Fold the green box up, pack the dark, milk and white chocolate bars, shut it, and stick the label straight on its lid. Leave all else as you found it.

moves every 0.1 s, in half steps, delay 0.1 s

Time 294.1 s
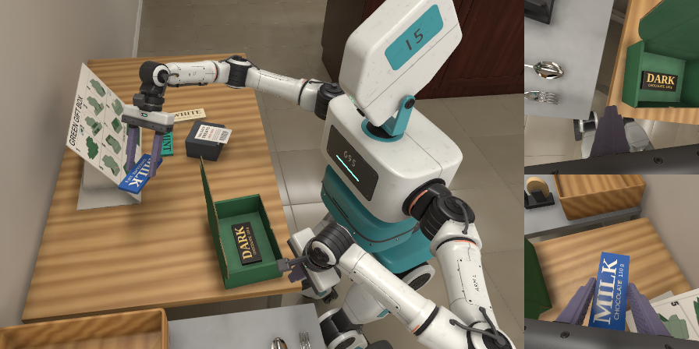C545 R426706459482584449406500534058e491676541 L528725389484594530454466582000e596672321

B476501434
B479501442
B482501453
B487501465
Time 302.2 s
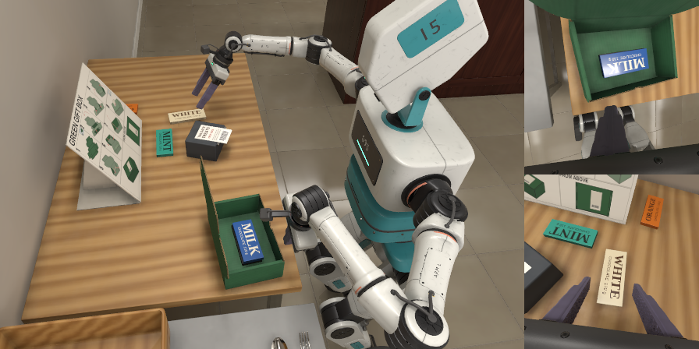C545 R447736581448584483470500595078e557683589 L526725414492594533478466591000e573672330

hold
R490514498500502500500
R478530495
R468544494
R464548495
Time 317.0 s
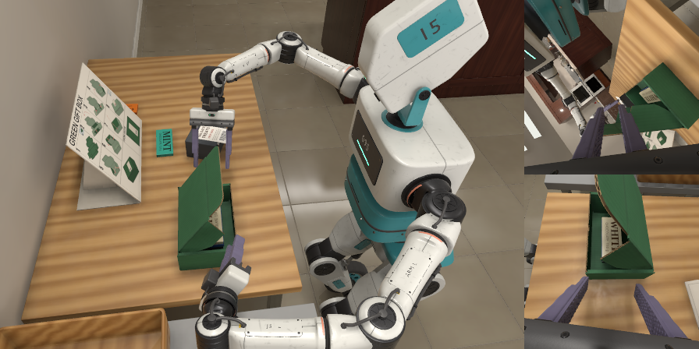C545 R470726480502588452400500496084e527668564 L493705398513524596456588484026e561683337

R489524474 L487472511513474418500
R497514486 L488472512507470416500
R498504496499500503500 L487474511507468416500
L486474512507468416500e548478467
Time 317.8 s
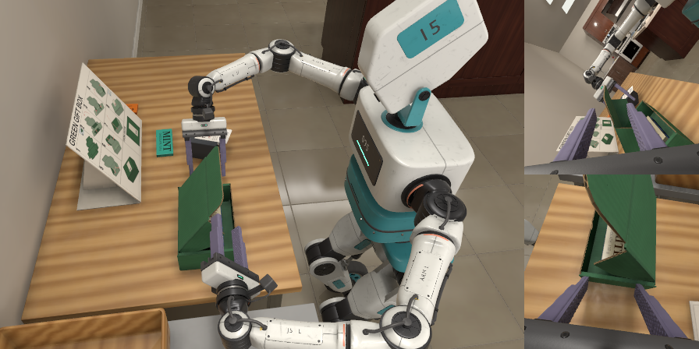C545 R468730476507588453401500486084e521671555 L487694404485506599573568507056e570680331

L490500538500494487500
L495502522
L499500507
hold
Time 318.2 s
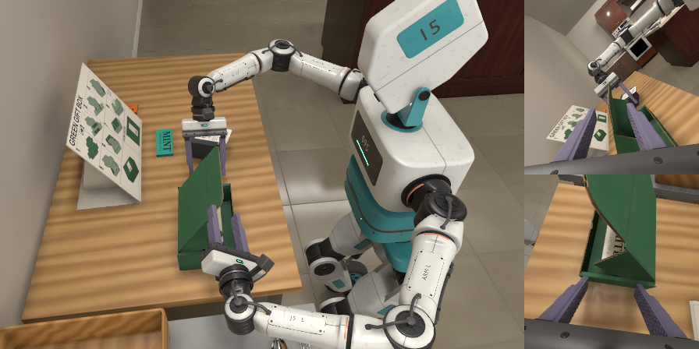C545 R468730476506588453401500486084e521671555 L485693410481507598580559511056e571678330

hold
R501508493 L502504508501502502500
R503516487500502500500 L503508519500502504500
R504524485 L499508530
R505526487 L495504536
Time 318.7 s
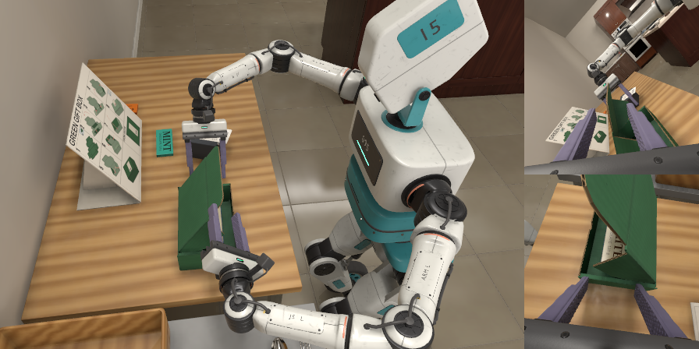C545 R468732474506588453401500486084e521671554 L485694412481507598579560511056e571679331

R505526491 L493504539
R501524497 L493504539
R500522500 L494502532
R500526500 L494502523
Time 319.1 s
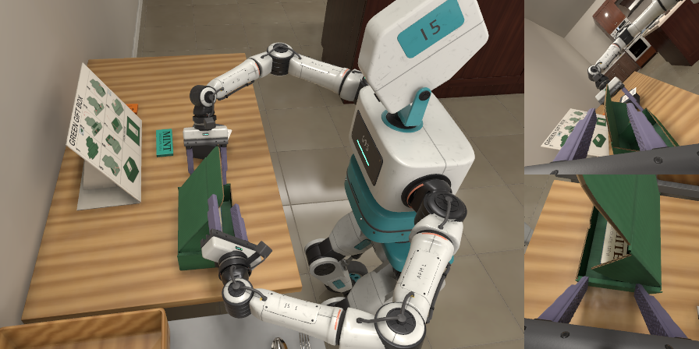C545 R468736472506588453401500487085e520673554 L484695421482507598579561510056e568679333

R500528500
L497502504
hold
L497502499500500500460
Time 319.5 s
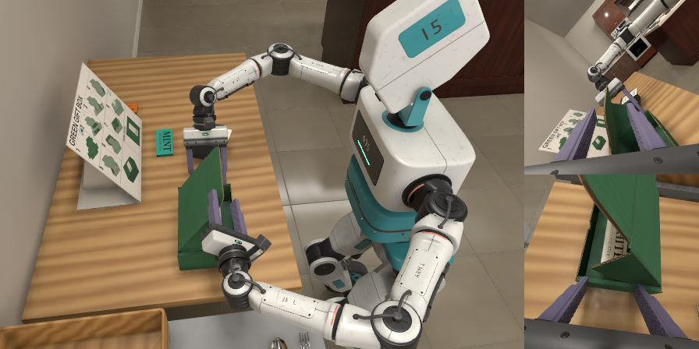C545 R468736472506587452401500487085e520674554 L484695424481507598579561511056e566680333

L497500499500500500460
L496500500500500500460
hold
L497502499
L497502499500500500462
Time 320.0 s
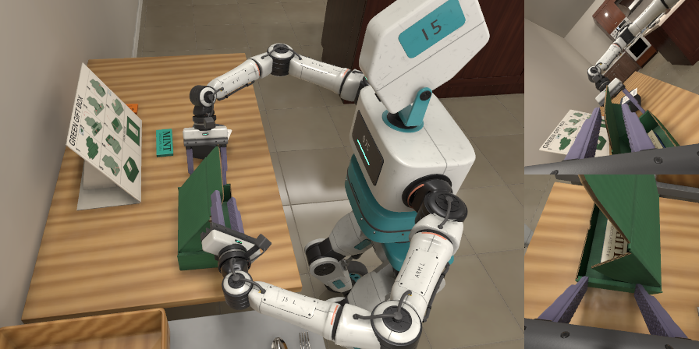C545 R468736472506587452401500487085e520674554 L484695424481507598578561511027e566680333

hold
hold
hold
hold
hold
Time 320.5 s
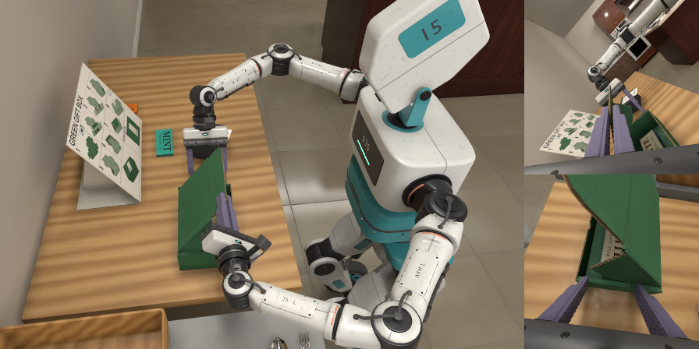C545 R468736472506587452401500487085e520674554 L484695424481507598578561511003e566680333

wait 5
L495504498
L493506499
hold
hold
L499510498498500514500
L504516500495500531500
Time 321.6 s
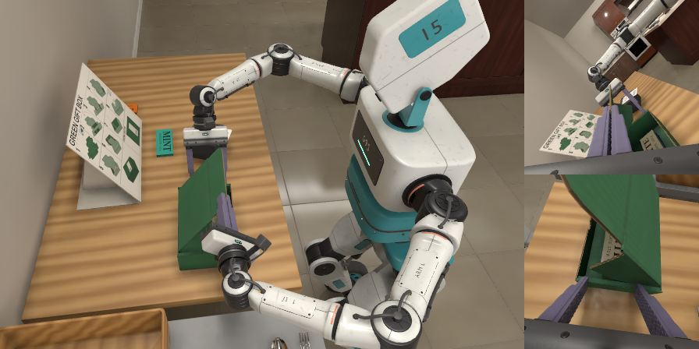C545 R468736472506587452401500487085e520674554 L484695424481507598578561510002e566680333

L507522501494500546500
L509526500493500557500e513522494
L507530501491500563500
R501528502504500500500 L504530500492500564500
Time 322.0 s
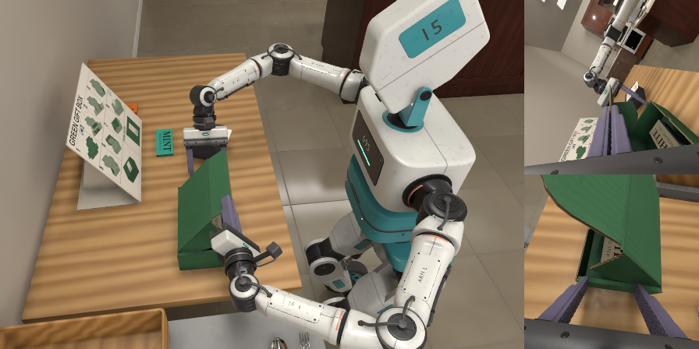C545 R468736472506587452401500487085e520674554 L487698424479505598555583507002e569683332

L500532500492500564500
L497532499492500564500
L495532498492500564500
L493532499490500565500
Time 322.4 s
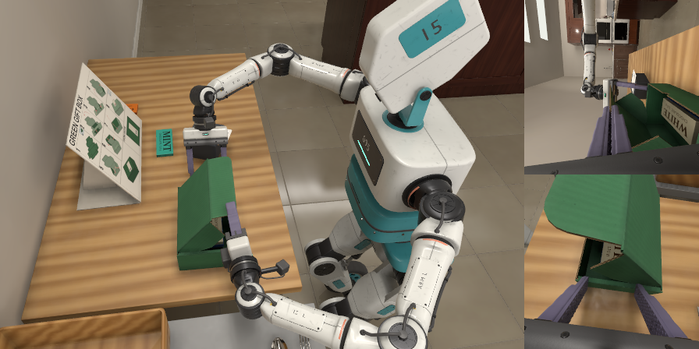C545 R468736472506587452401500487085e520674554 L489704424478501598510599501002e572691331

L490532498490500565500
L486530498492500564500e489530514
L483528497492500564500
L481524498491500563500
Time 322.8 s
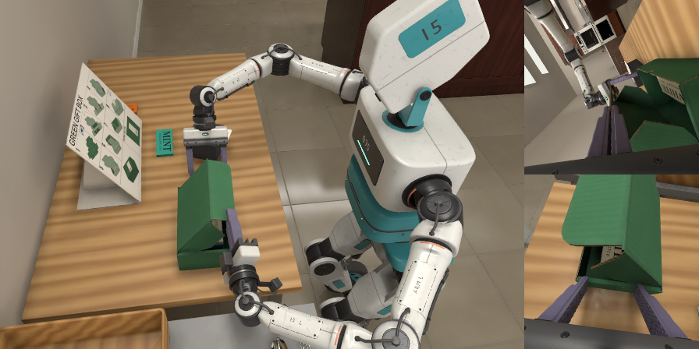C545 R468736472506587452401500487085e520674554 L488710424479497598462593495002e571698334

L483520497493500553500
L486514498494500538500
L490508498497500521500
hold
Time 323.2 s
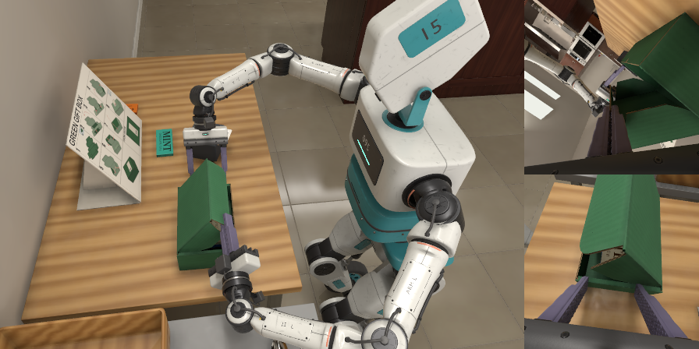C545 R468736472506587452401500487085e520674554 L485714424481494598430571491002e568704337

hold
L500498500501500493500
L509486500506500457500
L517470503511500419528
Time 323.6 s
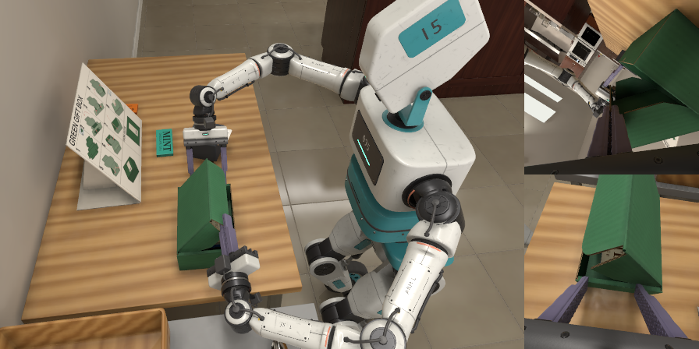C545 R468736472506587452401500487085e521674554 L485714424481494598430571490002e568704337

L514462502514500402500e516446474
L510464502514500406500e506444481
L504480500509500442500e506470490
L500494496e503492496
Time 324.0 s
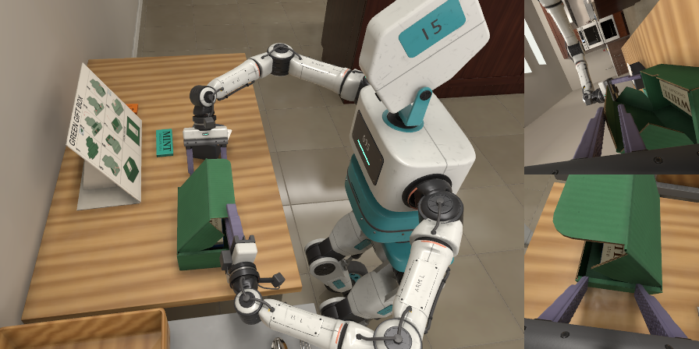C545 R468736472506587452401500487085e520674554 L488706424478499598489599498031e571693332

L502502477
L506502459499502503540
L507500443490508512540
L506496439480514523534
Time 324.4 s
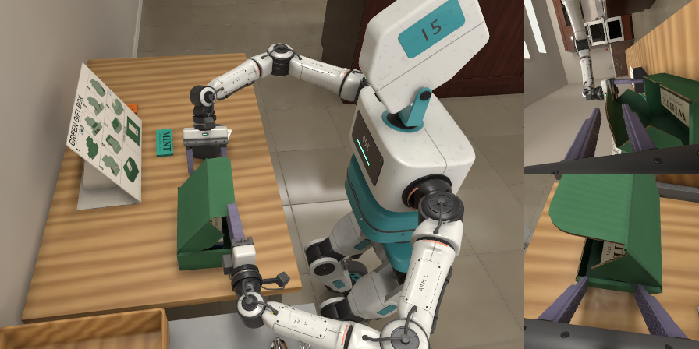C545 R468736472506587452401500487085e521674554 L489705420478500598497600499051e574692330

L500490460468522538500
L494486483456530551500
L488484495451534558500
L488484495451534558500
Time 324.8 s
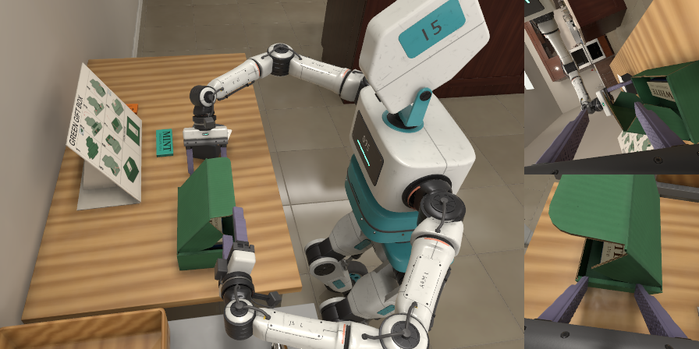C545 R468736472506587452401500487085e520674554 L490703410491519598468592479085e570686332

L488486493452532557500e462444523
L488486493452532557500
L489486492451532558500
L489486492451532558500
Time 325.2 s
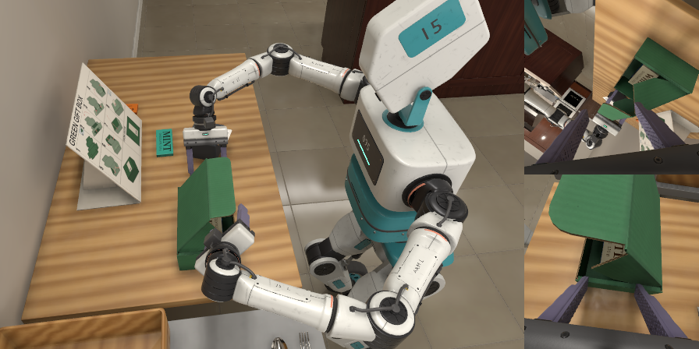C545 R468736472506587452401500487085e520673554 L488699409499552586425557465085e561675337

L488484493452532557500
L487486497451532553500
L480488514448530544500
L469492536448524530500
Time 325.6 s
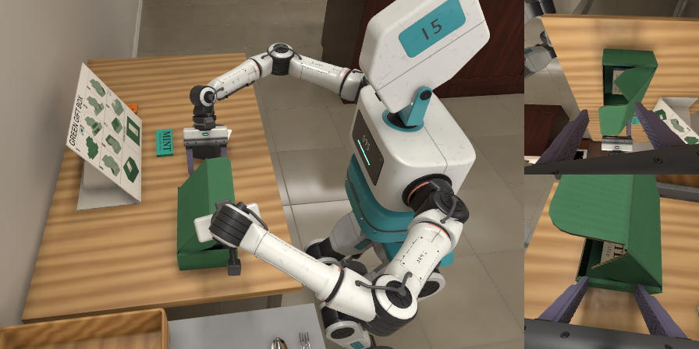C545 R468736472506587452401500487085e520674554 L486695408488578562403506475085e560665339

L460500560454514507500
L459506574462502487500e421442620
L463510570471496481500
L472506552478496486500
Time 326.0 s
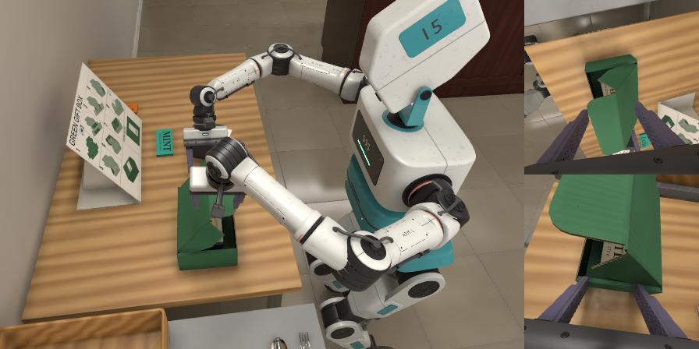C545 R468736472506587452401500487085e520674554 L479694419488593533401491488085e547653357

L484504526
L493504508497500499500
hold
L498502501
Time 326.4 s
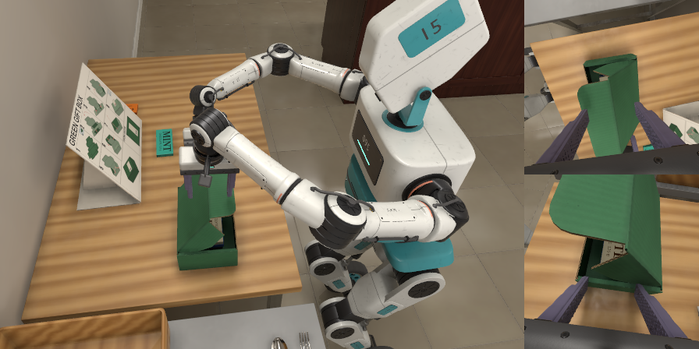C545 R468736472506587452401500487085e520674554 L476695426493597523401496487085e540650371

L498504501
L500514500
L503526501
L507540505
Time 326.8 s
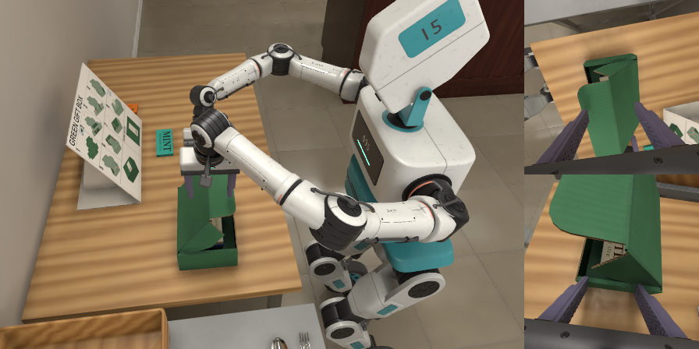C545 R468736472506587452401500487085e520674554 L476696427493597523401496487085e541650370

L512548505
L518548505
L522548505500500500500
L524548504501500502500
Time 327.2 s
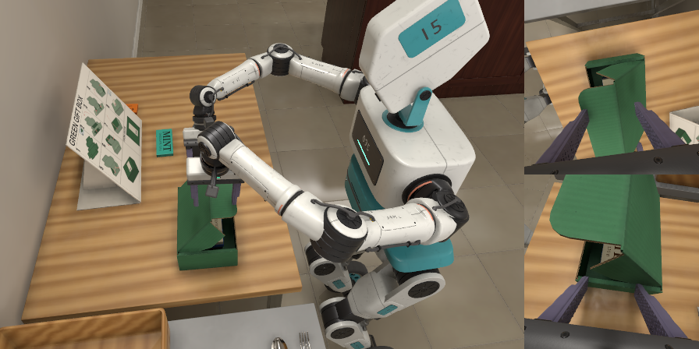C545 R468736472506587452401500487085e520674554 L479705428493597523401496487085e541654366

L519550502499500503500
L502560499498500510500
L483566497497500517500
L473554495
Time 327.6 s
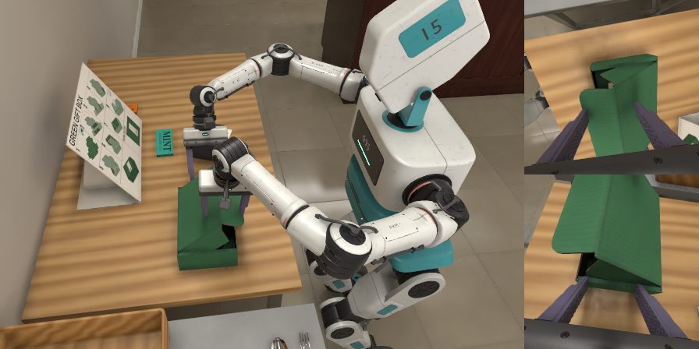C545 R468736472506587452401500487085e520674554 L483716428489597523401491487085e543658360

L469538495500500500500
L466530494500500496500
L469530495
L476534496497500508500
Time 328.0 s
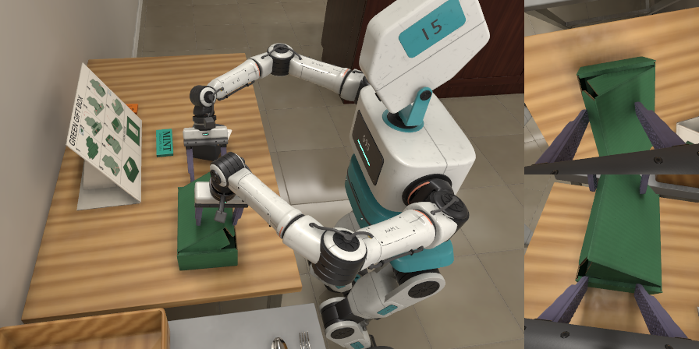C545 R468736472506587452401500487085e520674554 L478725428486596523401489487085e541663361

L490534498496500515500e510502484
L502524499501500502500e504500494
L509518500503500483539
L523520502502500477500
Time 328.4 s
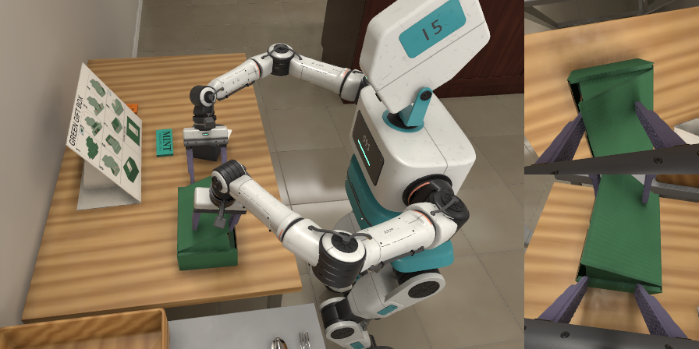C545 R468736472506587452401500487085e520674554 L476730427481596522402484487086e542664360

R501524502 L538522504502500477500
R499510507 L533530504502500481500
R499492512e504482504 L520538504
R498474514 L514536502500500491500
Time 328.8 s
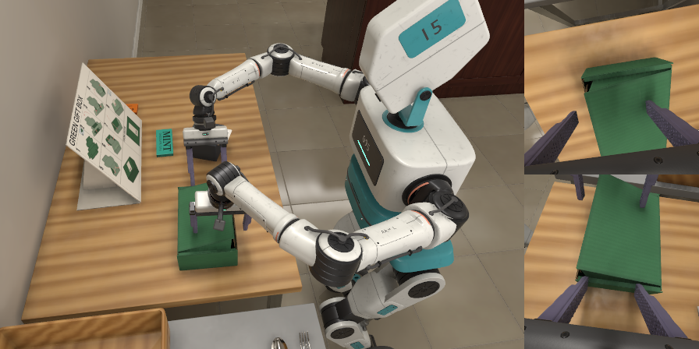C545 R468736472506588452401500487084e520674554 L481732428493597524401496487125e541665361

R499460512 L512526501
R499474507
hold
hold
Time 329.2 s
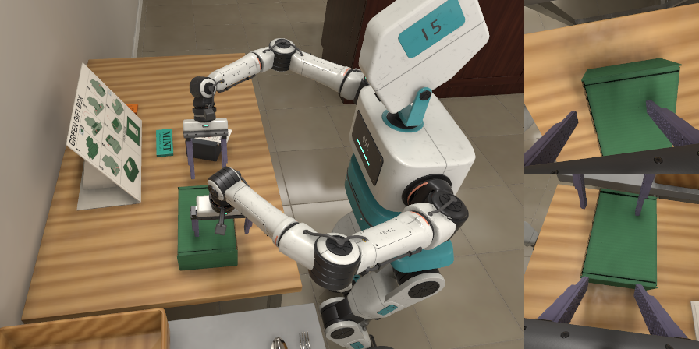C545 R468730475506588453401500487084e521670555 L482736428493597524401496487125e541667361

L512520501
hold
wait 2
R497504499
hold
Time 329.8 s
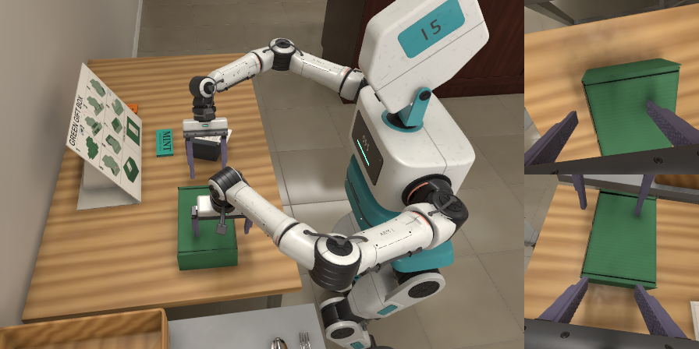C545 R468730475506588453401500487084e521670555 L482736428492597523401495487125e541667360

hold
hold
R498484501 L512496501
R502470504499502498500 L512472501
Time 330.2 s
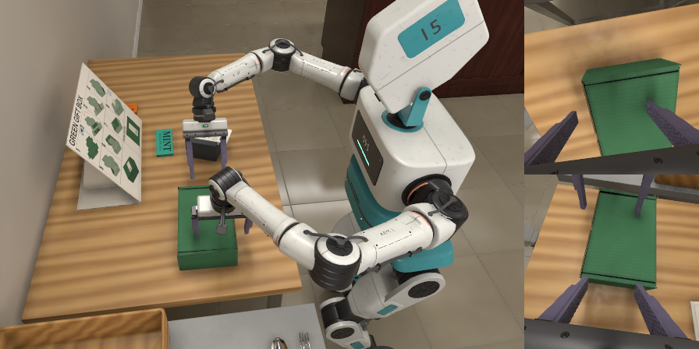C545 R468730475506588453401500487084e521670555 L482736428492597523401496487126e541667360

R515474517493514486500 L505450502
R529488537484528468500 L501446502
R544494558476544452500 L501466502
R556492573470556439460
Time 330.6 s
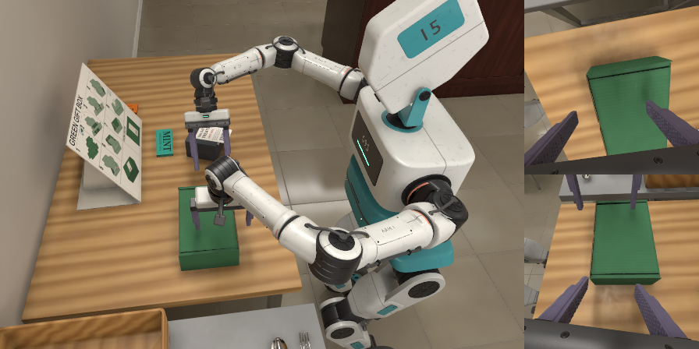C545 R473725481513582445401516501084e524670560 L483726428496597524401499487125e541663362

R560488582470558435460
R556488586471558432460
R545488587471558432500
R535490588471558432474
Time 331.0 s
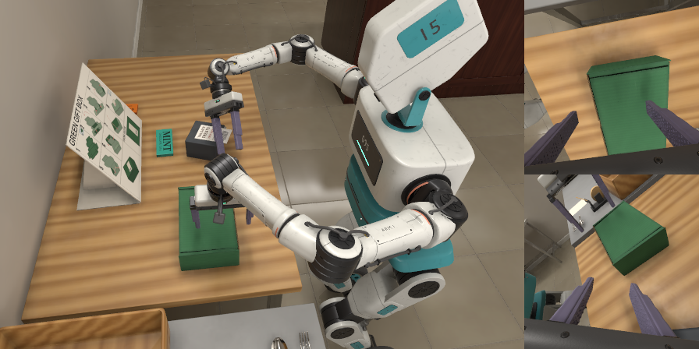C545 R485723499517558421430564532055e540677579 L483726428497597524401500487125e541663362

R523496587471558432500
R511502586471556432500
R499512583469556433500
R492520582467558434500
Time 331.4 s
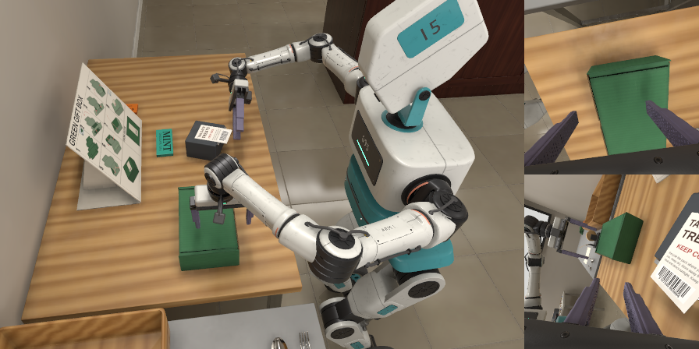C545 R489722518502532405489594532040e559681590 L483726428497597524401500487125e541663362

R484532581468560435500
R481542579470558439500
R481544565474548448500
R486536547481536462500
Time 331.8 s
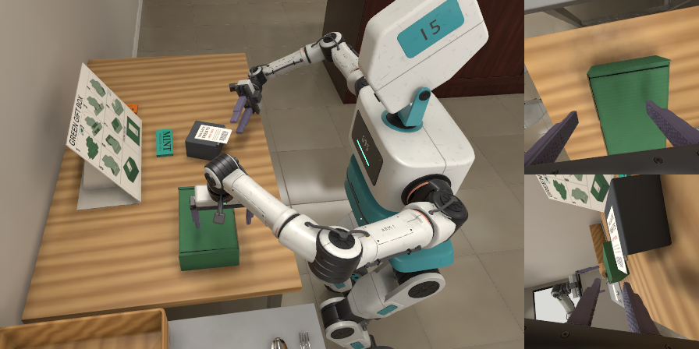C545 R486730536470516406543590501040e571682594 L483726428497597524401500487125e541663362

R492522524490520480500
hold
hold
hold
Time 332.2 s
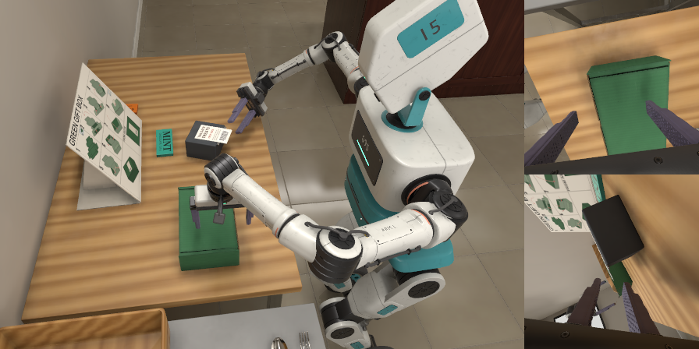C545 R484734541460514409554584489040e573682595 L483726428497597524401500487125e541663362

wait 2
R500498500 L501500502
L503498501
R502498499
hold
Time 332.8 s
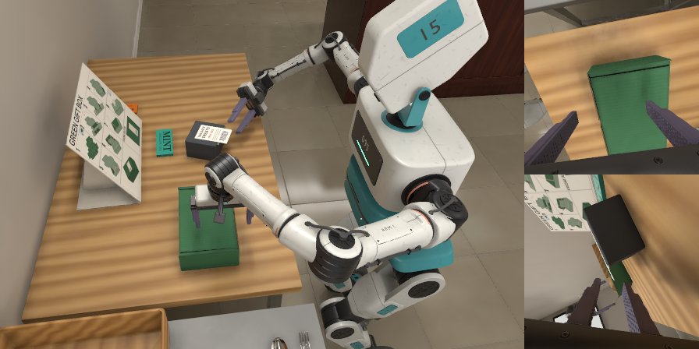C545 R484733540460514409553584490040e573682595 L483726428497597524401500487125e541663362

R500500500
hold
R496502493
R491504482
R485506470
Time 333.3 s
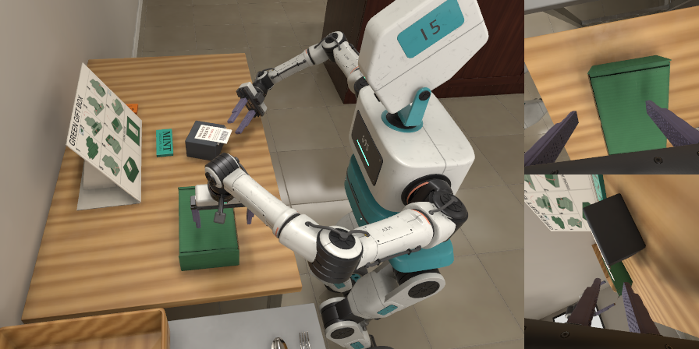C545 R484733539460514409553584490040e573682595 L483726428497597524401500487125e541663362

R483506461
R483506461
R486506467
R487504473
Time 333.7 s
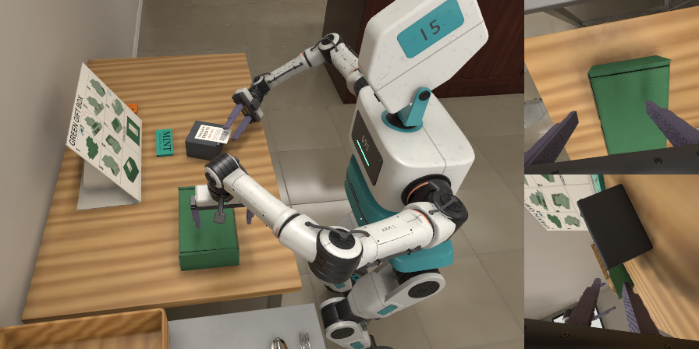C545 R480735531461514409553584490040e570683594 L483726428497597524401500487125e541663362

R490502480
R493500486500502500460
R496494493
R497492499500500500500
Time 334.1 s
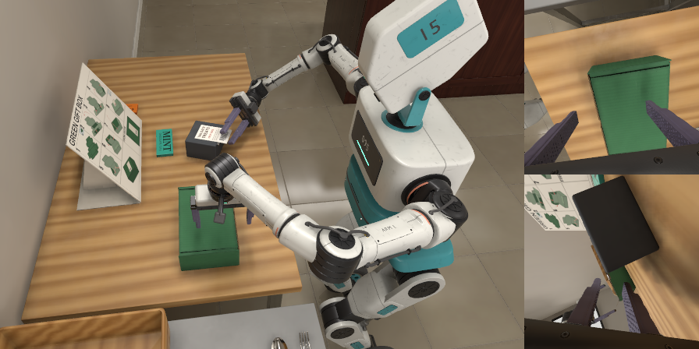C545 R478735527460514409553584489040e568684593 L483726428497597524401500487125e541663362

R496490502
R493490504
R501506502
R501504502
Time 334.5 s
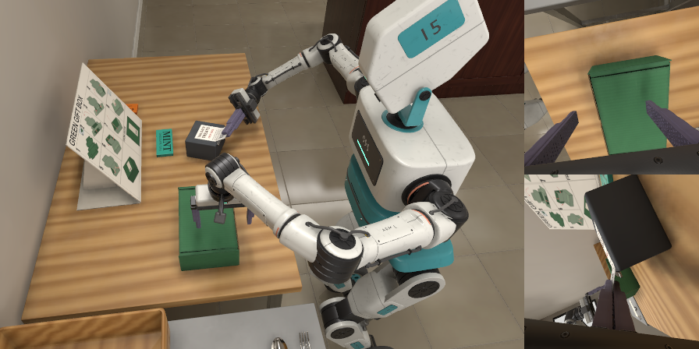C545 R478731527460513409552585489001e568683593 L483726428497597524401500487125e541663362

R500502500
R500492504 L487494502500500504460
R504476512 L464486504500500509460
R508458521 L436476507499500516460
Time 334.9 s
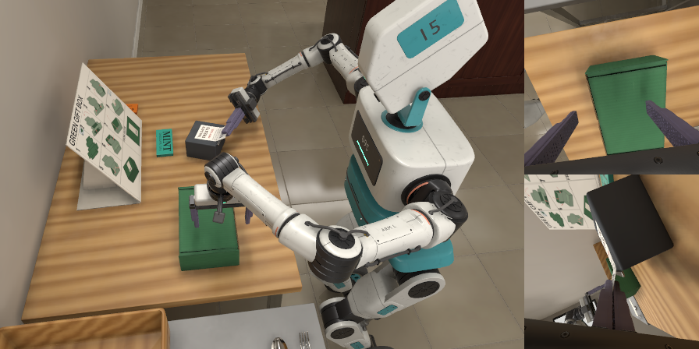C545 R477730527460514409553584489000e569683594 L481725428495597524401498487125e541662362

R513444527 L411466510497500521500
R510438502499498498500 L410466511495500522460
R505444455500492496500 L424474509496500520460
R499460413499488494500 L449482505498500514460
